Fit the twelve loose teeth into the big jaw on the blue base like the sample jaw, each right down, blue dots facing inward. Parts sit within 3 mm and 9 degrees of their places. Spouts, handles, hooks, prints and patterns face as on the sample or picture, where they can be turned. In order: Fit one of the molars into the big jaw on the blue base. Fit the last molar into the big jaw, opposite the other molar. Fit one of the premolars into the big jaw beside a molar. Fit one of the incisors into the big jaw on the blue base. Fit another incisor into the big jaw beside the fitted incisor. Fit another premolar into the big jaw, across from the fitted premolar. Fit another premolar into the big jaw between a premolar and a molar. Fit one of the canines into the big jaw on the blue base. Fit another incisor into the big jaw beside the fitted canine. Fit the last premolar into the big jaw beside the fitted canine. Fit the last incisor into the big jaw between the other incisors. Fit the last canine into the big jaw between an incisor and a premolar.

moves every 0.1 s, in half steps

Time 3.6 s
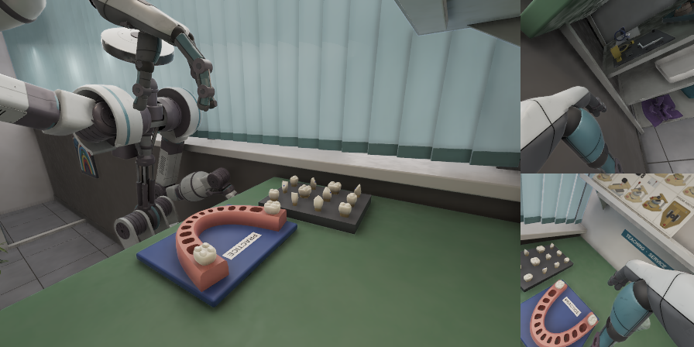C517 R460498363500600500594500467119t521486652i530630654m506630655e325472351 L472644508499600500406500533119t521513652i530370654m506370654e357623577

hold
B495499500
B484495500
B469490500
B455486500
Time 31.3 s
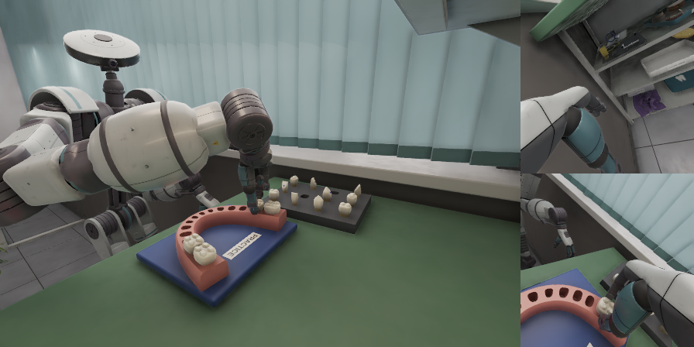C517 R493562393500600503525497597015t521534653i523583654m509555579e384532353 L437644510499600500406499533119t521514652i530370654m506370654e322623579

R502504499t500499500i500501500m500499500
R500498497m500499500
R499492498i500501500
R500482500t500499500
R500462500t500498500i500501500
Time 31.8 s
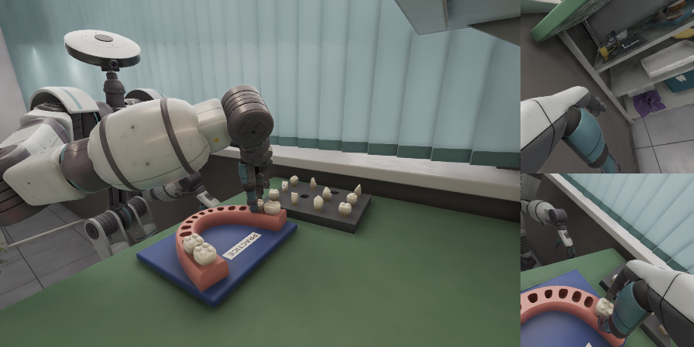C517 R494560393500600503525497597017t521532653i523586655m509554579e385532353 L437644510499600500406500533119t521514652i530370654m506370654e323623579

R501448502
R504460509500502500500t500497500m500500505
R510480520499506498500m500500507
R521492539498508497500i499501500m500498509e512490506
R533492560496508495500m500500508e523490511
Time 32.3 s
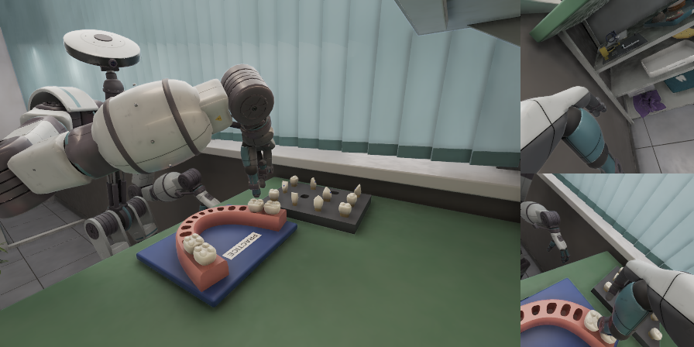C517 R496552397501600502528497596020t521529653i523587655m509554586e387528354 L437644510500600500406500533119t521514652i530370654m506370654e323623579

R543494580496508495500t501499500m500500507e536496519
R548504591496510495500e543502526
R551498594498510494500e547500530
R551496591498510494500e548496532
R550506593498510494500e550500535
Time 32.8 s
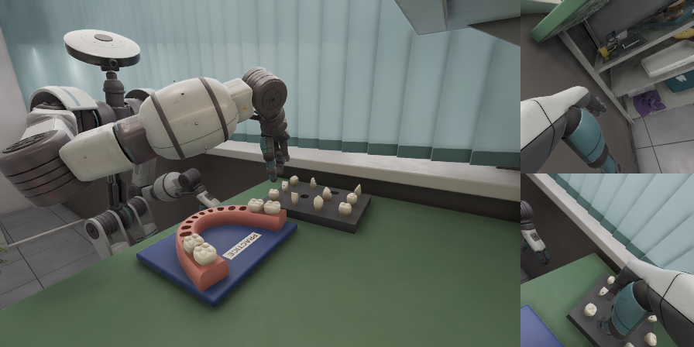C517 R508551420505600499536499593022t522529653i522588655m509554592e398527361 L437644510500600500406500533119t521514652i530370654m506370654e323623579

R551504594498510494500e551498537
R552498596498510494500e552494541
R551504594496510495500e553496543
R546508588495510494500e548496542
R541512577495508494500e541500540
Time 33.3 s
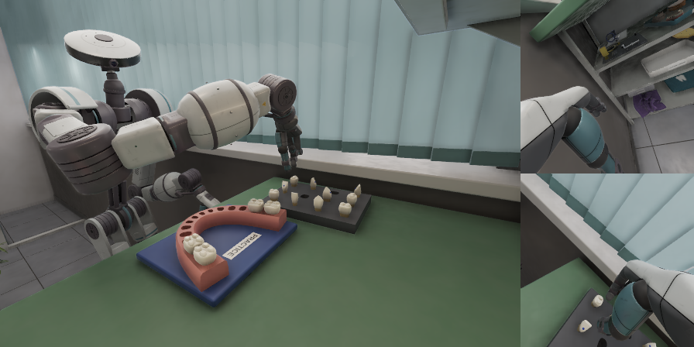C517 R522552446509599495545500589022t522529653i522588655m509554592e412525372 L437644510499600500406500533119t521514652i530370654m506370654e323623579

R528518556498508494500e527502527
R519522536499508496500
R508516514
R502506503
hold
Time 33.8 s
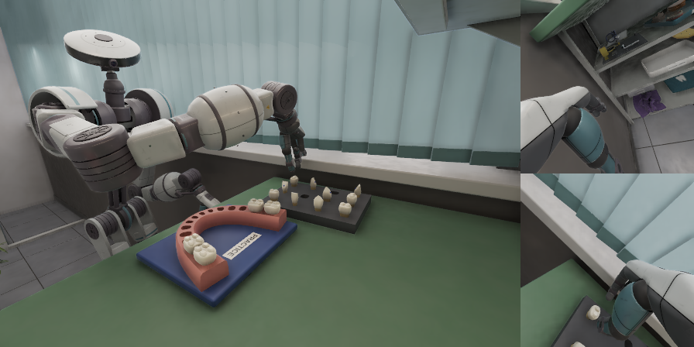C517 R526555452511599494549500587022t522529653i522588655m509554592e416526377 L437644510499600500406500533119t521514652i530370654m506370654e323623579

hold
R497512502499500498500t500501500i500499500
R497526502498500497500t500499500i500499500
R496542501t500505499i501494499m500501499
R499546498t500500501i500499500m500501501
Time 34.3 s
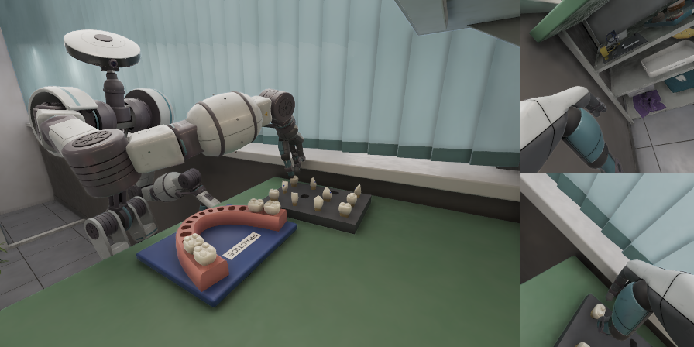C517 R525560453513599493549500587021t522529653i522586654m509554592e415529376 L437644510499600500406500533119t521514652i530370654m506370654e323623579

R500540500
R500528500t500507499i501493499m500500499
R500516500t500501500i500500501m499500500
Rt500505499i500496499
Rt500498501i500503501m500500501
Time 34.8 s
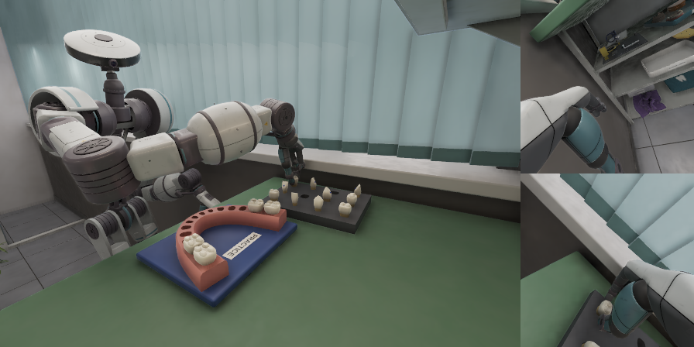C517 R525566453513599493549500587015t522533653i523582654m508554592e415532376 L437644510499600500406500533119t521514652i530370654m506370654e323623579

hold
Rt500499501i500500501
Rt500504500i500496500
Rt500506500i500494500
Rt500506500i501494500
Rt500504499i501496499
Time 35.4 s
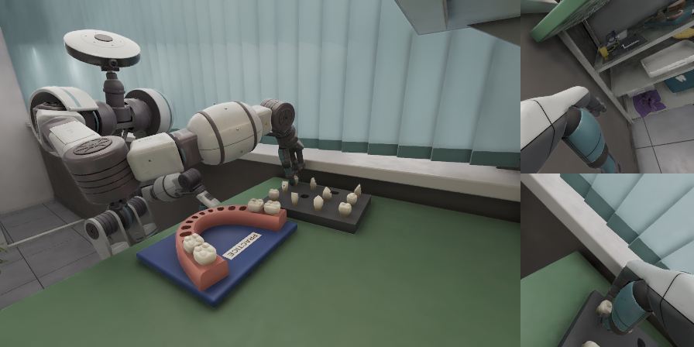C517 R525566453513599493549500587013t522535654i523581655m509554593e415532376 L437644510499600500406500533119t521514652i530370654m506370654e323623579

Rt501511497i502488497m500500497
Rt502519494i503481493m500499496
Rt502521493i503479493
R500496500t501522494i503478493m500500496
R500486500m500500496
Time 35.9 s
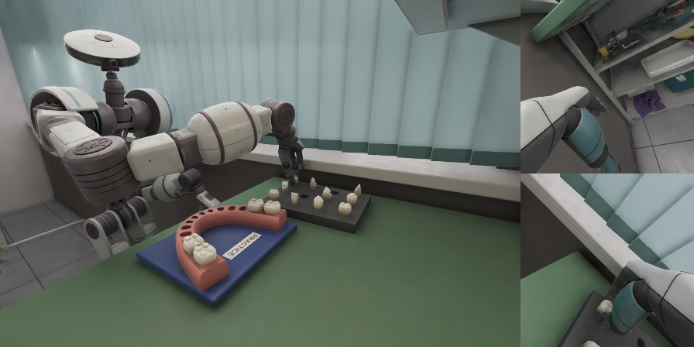C517 R525566453513599493549500587010t522537653i524579655m509554589e415532376 L437644510499600500406500533119t521514652i530370654m506370654e323623579

R500472500m500500496
R500452500t502521494m500500496
R500438500e504464499
R494434492500496500500m500500496e502462496
R486438481501492502500e496468491
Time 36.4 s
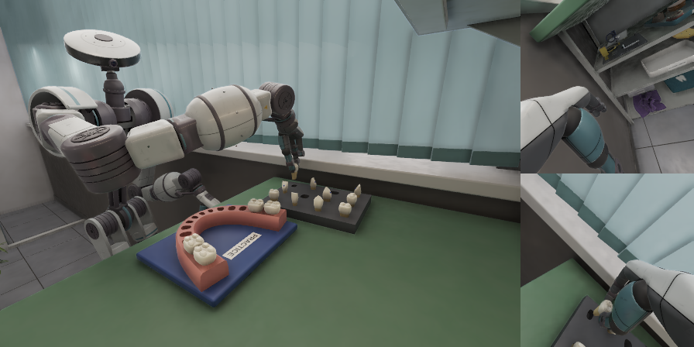C517 R525555453513599493548500588010t521537653i523580655m509554583e416525376 L437644510499600500406500533119t521514652i530370654m506370654e323623579

R472446461501490502500m500500497
R461450442500488500500
R446466425500486500500m500501498
R438484414501486502500
R434496409501486502500e434506446
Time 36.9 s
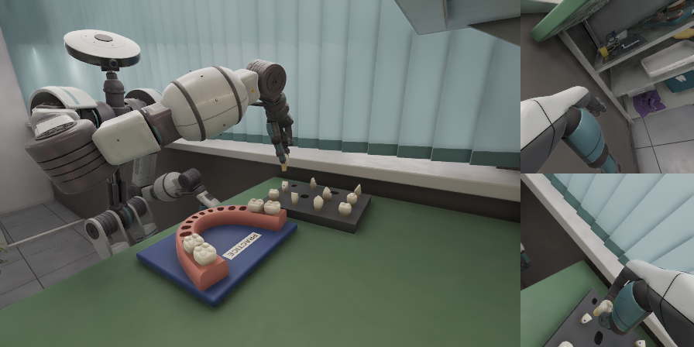C517 R514543437514599495538500593010t521537653i523580655m509555579e406523366 L437644510499600500406499533119t521514652i530370654m506370654e323623579

R434500409500486503500e432502450
R434500409500486503500e433504455
R434502409500486503500e434506459
R436504408500486503500e433506462
R437502410501486502500e435504465
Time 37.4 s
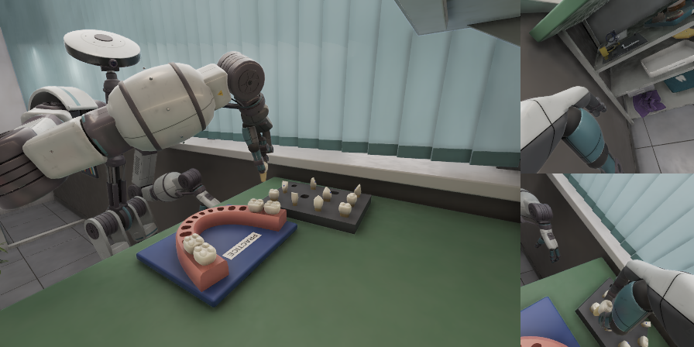C517 R498543416514599496527500596010t521537653i523580655m509555579e388525354 L437644510499600500406499533119t521514652i530370654m506370654e323623579

R440504417502486503500e441502469
R446508425501488504500
R460508445500488503500
R475508466498490501500
R489508485500492503500
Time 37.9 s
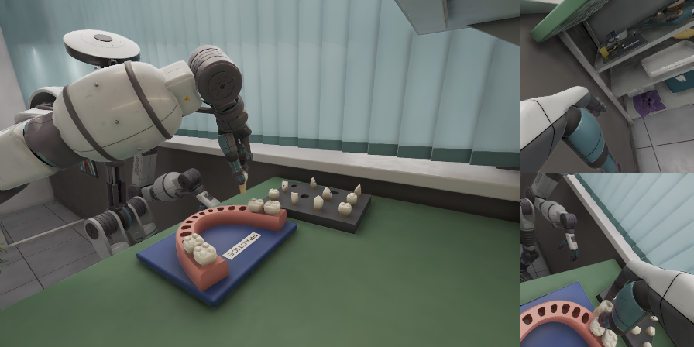C517 R485544397514599498515499599010t521537653i523580655m509555579e376526348 L437644510499600500406500533119t521514652i530370654m506370654e323623579

hold
R502500499498500501500
R500500500
hold
R500504500
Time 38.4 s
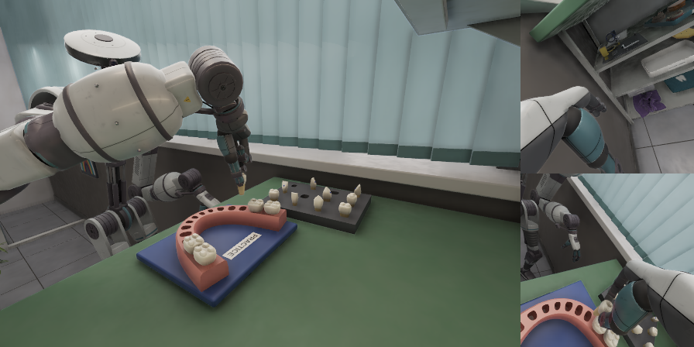C517 R484545396513599498514500599010t521537653i523580655m509555579e376526348 L437644510499600500406500533119t521514652i530370654m506370654e323623579

R499522498505498496500
R498540497507496493500
R496544495506498495500
R496534498503500498500
R498528501
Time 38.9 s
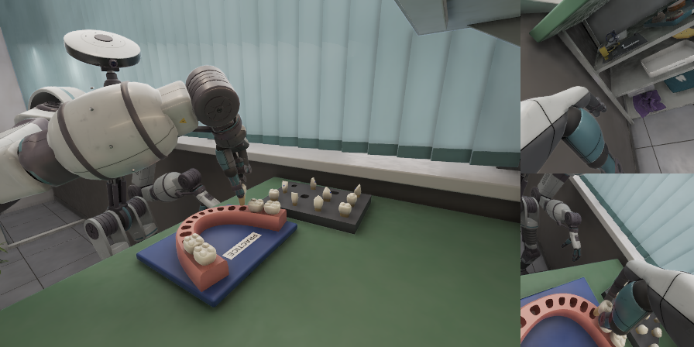C517 R484552395517599502512496599010t521537653i523580655m509555579e372530348 L437644509499600500406500533119t521514652i530370654m506370654e323623579

R500526503
R501524502
R500522500500502500500e493502497
R500522500500504500500e490500497
R499520498500506500500
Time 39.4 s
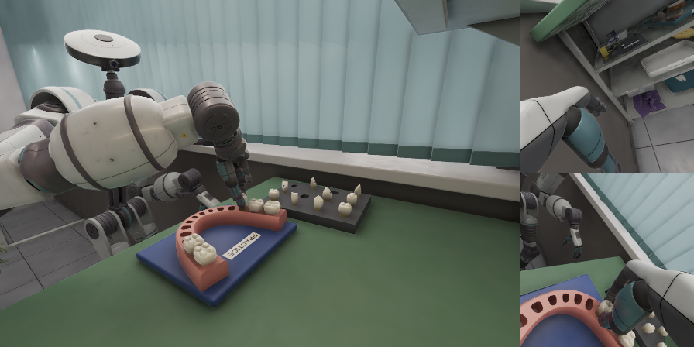C517 R484558396517599502513496599010t521537653i523580655m509555579e371532347 L437644510499600500406500533119t521514652i530370654m506370654e323623579

R499524498500506500500
R500532500500506500500
R502532499
R502528499
R499524498
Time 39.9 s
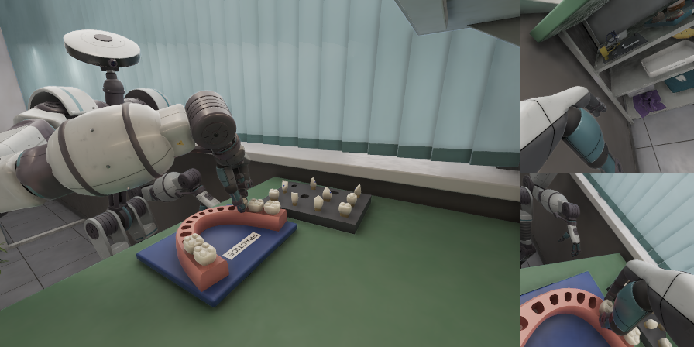C517 R484562396518598501517496598010t520538653i523580655m509555579e369534347 L437644510499600500406500533119t521514652i530370654m506370654e323623579

hold
hold
hold
R502516499t503515496i503483495m500501500
R502508499t501505499i501494499m500501500
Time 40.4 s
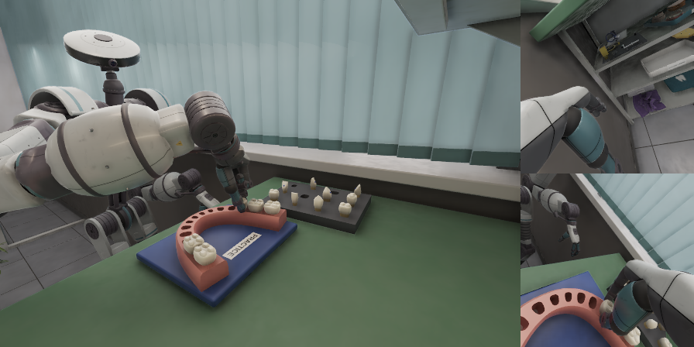C517 R484562396518598501517496598009t519538653i523580655m509555579e369534347 L437644510499600500406499533119t521514652i530370654m506370654e322623579

R502502499t500499500i500501500m500499500
R502498499m500499500
R500492500t500499500
R500482500t500499500i500500499
R500462500t500497500i500502500
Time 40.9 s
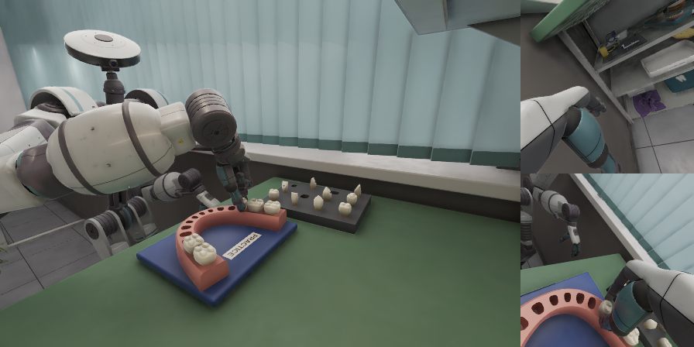C517 R484560396517599501517496598013t519535653i523583655m509555579e369533347 L437644510499600500406500533119t521514652i530370654m506370654e323623579

R501450502t500496500i499503500
R508460504500504500500m500500504
R519478509498508501500t501498500i500501500m500500507
R537490517500512503500t502499500m500500510e530486511
R555494529500516503500m500499509
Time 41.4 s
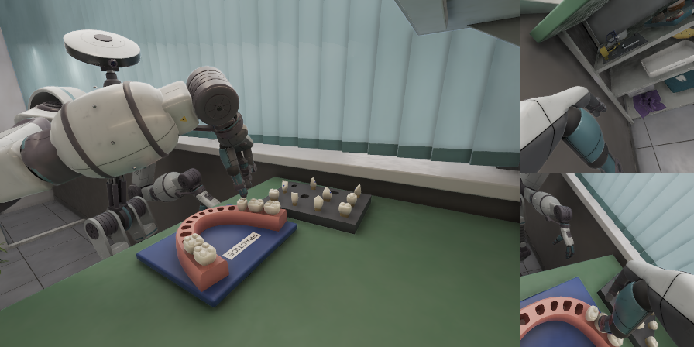C517 R488552398516599500522496597018t520532653i523585655m509554585e374530348 L437644510500600500406500533119t521514652i530370654m506370654e323623579

R573496536497516502500m499500506
R582500542497516502500
R586502544498516501500m500501502
R585502542497516500500
R578510540497516500500e563490536
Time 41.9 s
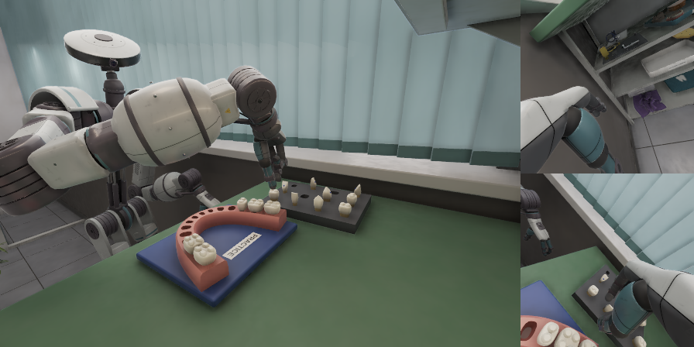C517 R508551408513599496536499593018t521531653i523585655m509554592e392528357 L437644510500600500406500533119t521514652i530370654m506370654e323623579

R570516536497516500500m500500501
R553524526497514500500
R534528517499512498500
R515520507
hold
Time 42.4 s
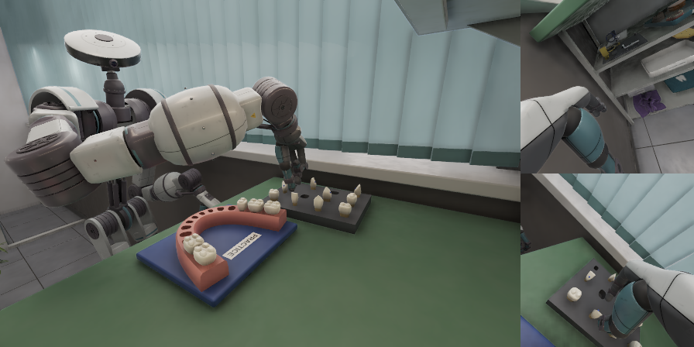C517 R521556414512599494546500589018t521531653i523585655m509554593e401528363 L437644510499600500406499533119t521514652i530370654m506370654e323623579

R499500498500502500500
hold
R500502500500500500500
R500504500t500501500i500497500
R500512500t500504500i500494500
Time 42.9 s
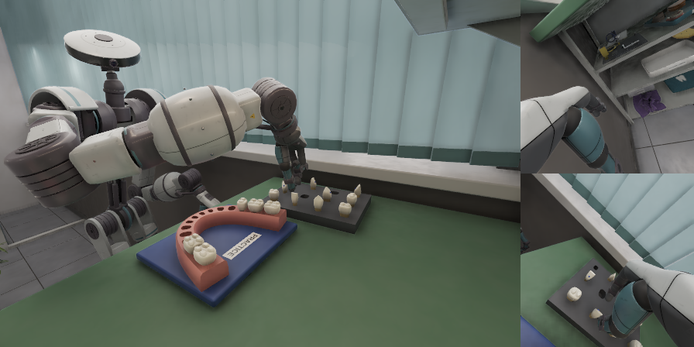C517 R520556414512599494547500588018t521531653i523585655m509554593e401528363 L437644510499600500406500533119t521514652i530370654m506370654e323623579

R502522499500502500500
R502538499t500501500i500498499
R500546500t500505499i501494498m500500499
R500542500t500500501i500500499m499500500
R500528500t500501500i500499500
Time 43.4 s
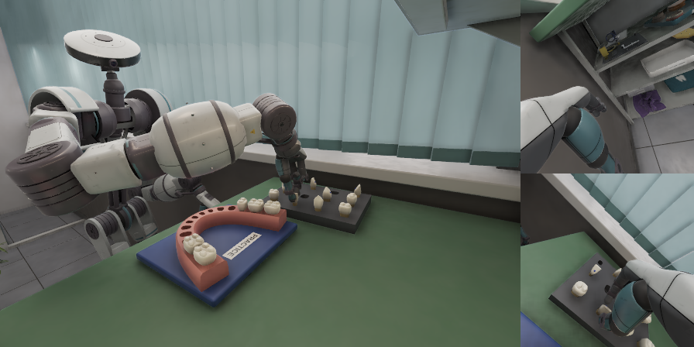C517 R521564414512599493548500588010t521536653i524578654m509554592e400533363 L437644510499600500406499533119t521514652i530370654m506370654e323623579

R500512500t501507498i501494499m500500498
Rt501516495i502485496m501499496
Rt501516496i502485496
R500502500t499496502i499506502m500500502
Rt500494502i499507502
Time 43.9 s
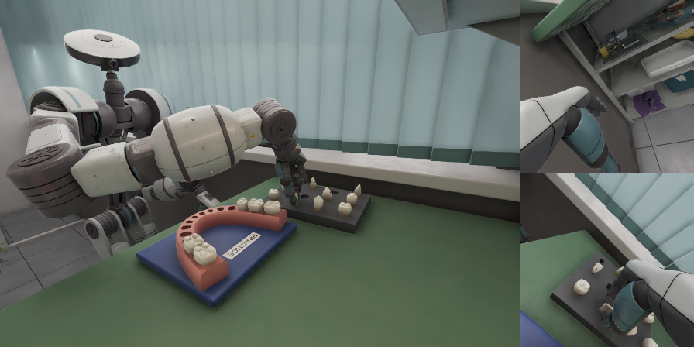C517 R521567414512599494548500588003t522541652i524575654m509554589e400533363 L437644510499600500406500533119t521514652i530370654m506370654e323623579

Rt500493502i499508502
Rt500499501i500502501
Rt500506500i501494500
Rt500509499i501491499
Rt500508499i501491499
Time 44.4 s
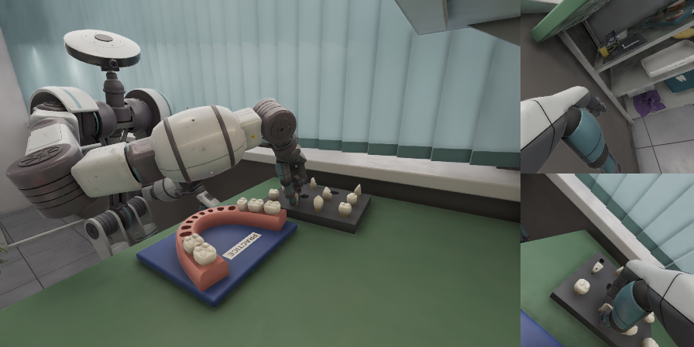C517 R521567414512599494548500588005t521540654i524577656m509554593e400533363 L437644510499600500406500533119t521514652i530370654m506370654e323623579

Rt500502499i500496499
Rt500507498i501492498m500500499
Rt501513496i502487496m500499496
Rt502516495i503485495
Rm500500496
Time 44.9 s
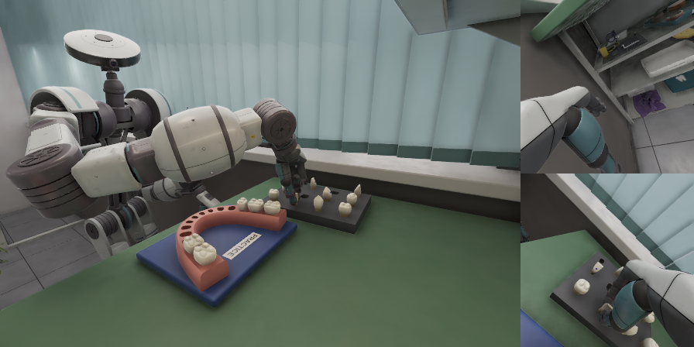C517 R521567414512599494548500588003t521541653i524575655m509554590e400533363 L437644510499600500406500533119t521514652i530370654m506370654e323623579

R500494500i502484495m500500496
R500482500t501515496m500500496e500484497
R500480500m500500496
hold
Rm500500496
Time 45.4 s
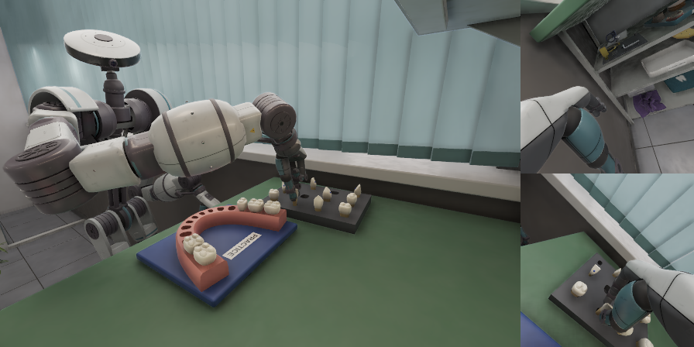C517 R521564414512599493548500588003t521541653i524575655m509554584e400531363 L437644510499600500406500533119t521514652i530370654m506370654e323623579

hold
Rm500500496
R500494500
R498484501m500501498
R500468500
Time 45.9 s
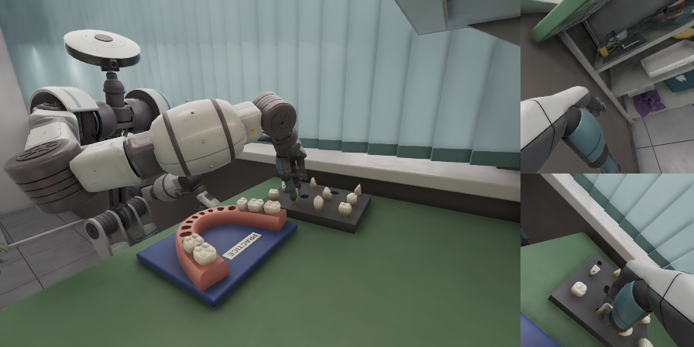C517 R521563414512599494548500588003t521541653i524575655m509554579e400531363 L437644510499600500406499533119t521514652i530370654m506370654e323623579

R500454500
R495444496500508500500
R487440492500518500500
R469442485502526499500
R451446476502532499500e441472459
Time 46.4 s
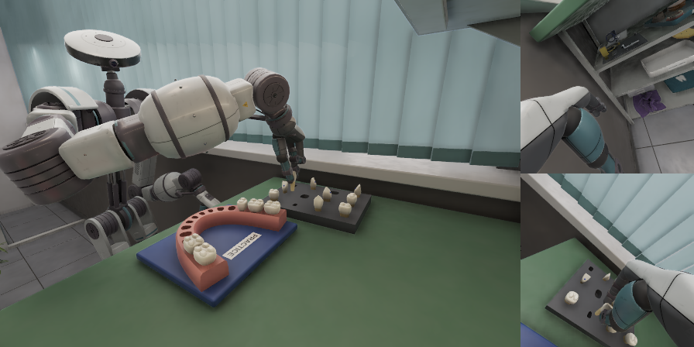C517 R518549412512599492557500582003t521542653i524575655m509555579e397525360 L437644510499600500406499533119t521514652i530370654m506370654e323623579

R430460464502536499500e418476448
R418478458502538499500e404486446
R411496456502536499500e397494449
R411498456502536499500
R411496456502536499500
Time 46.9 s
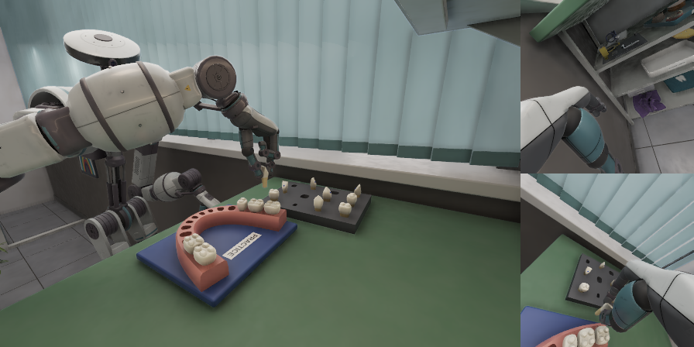C517 R497543402510599490581498559003t521542653i524575655m509555579e373521347 L437644510499600500406500533119t521514652i530370654m506370654e323623579

R411502456502536499500
R411500456502536499500
R411500456502536499500
R411498456502536499500
R411500456500536500500
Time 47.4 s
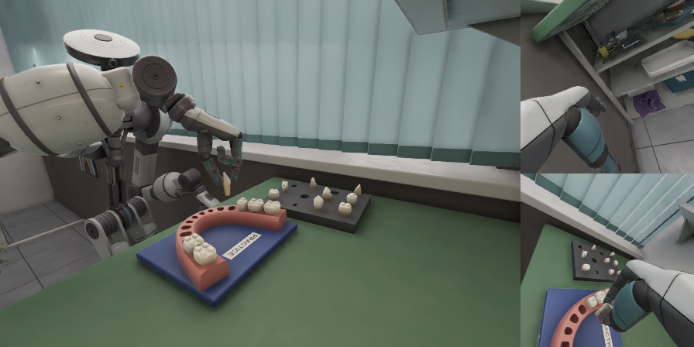C517 R473544390509599488596495529003t521542653i524575655m509555579e345519340 L437644510499600500406500533119t521514652i530370654m506370654e323623579

R415500458500536500500
R421504463499536498500
R439506470499536498500
R459508478500532500500
R480506490500522500500
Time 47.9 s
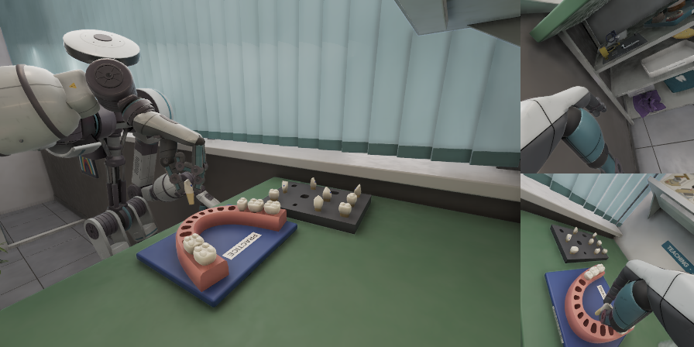C517 R455545381506599486600494497003t521542653i524575655m509555579e326517339 L437644510499600500406500533119t521514652i530370654m506370654e323623579

R495504496
hold
hold
R498502501
R496522501500498503500
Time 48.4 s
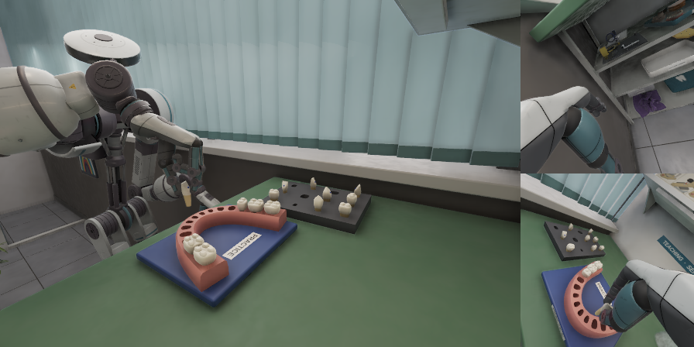C517 R454545381505599485600494493003t521542653i524575655m509555579e325517339 L437644510499600500406499533119t521514652i530370654m506370654e323623579

R494542502500496503500e488500501
R496548501
R500536500
R500530500
R500522500
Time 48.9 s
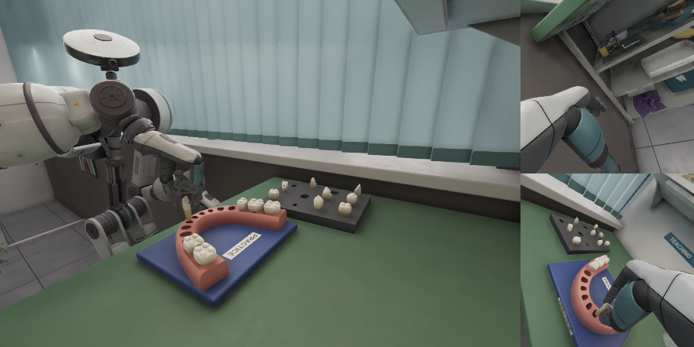C517 R453555381504599485600495495003t521542653i524575655m509555579e323518339 L437644510499600500406499533119t521514652i530370654m506370654e323623579

R500520500
R500520500
R500518500
R500518500500502500500
R500526500
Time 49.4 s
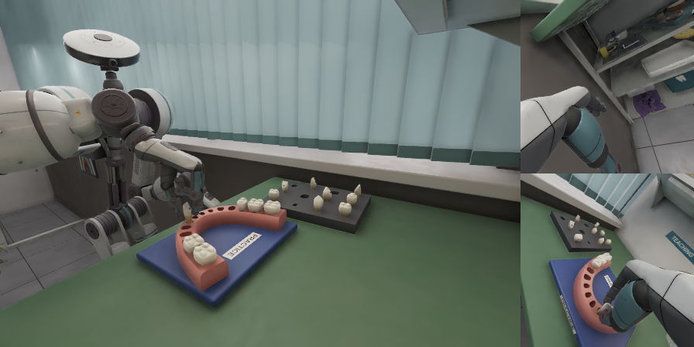C517 R453559381505599485600494495003t521542653i524575655m509555579e322519339 L437644510500600500406500533119t521514652i530370654m506370654e323623579

R502532499501502502500
R500534497
R500530497
R500522497t504514496m500501499
Rt502515496
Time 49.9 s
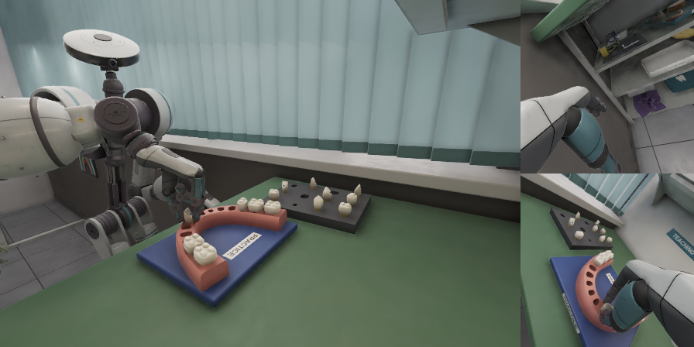C517 R453562381505599485600494494003t520542653i524575655m509555579e322520339 L437644510499600500406500533119t521514652i530370654m506370654e323623579

R499520498
hold
R499520498
R499522498t503521493i504478492m500500501
R499526498t503524491i504475490
R497528500t504525491i505474490
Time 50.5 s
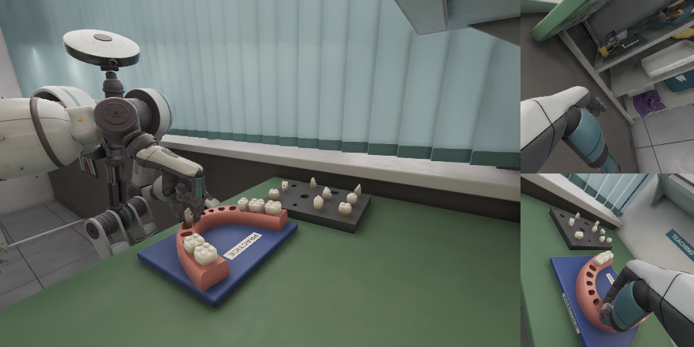C517 R454562381506599485600493494003t521542653i524575655m509556579e322520339 L437644510499600500406499533119t521514652i530370654m506370654e322623579

R497528500
hold
hold
hold
R499514498501500504500t501512497i501486496
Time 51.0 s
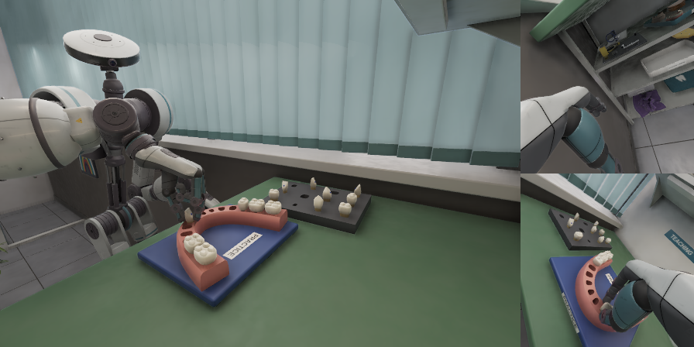C517 R453562381507599485599492493002t522543653i526575655m509556579e321520339 L437644510499600500406499533119t521514652i530370654m506370654e322623579

R499500498500500503500t499500500i499500500
R500494500501502509500t500499500i500501500
R503492500502502516500
R503490500501502514500t500499500i500500499
R501490502
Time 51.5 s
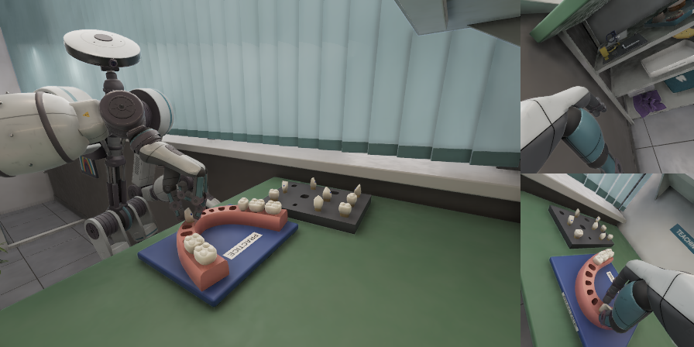C517 R453560381499599486600500492006t521540653i525577655m509556579e326520339 L437644510500600500406500533119t521514652i530370654m506370654e323623579

Rt500496500i499504500m500500501
Ri499504500m500499506
Ri499503500m500498509
R502502499i499501500m500498509
Rt500499500i499500500m500500507
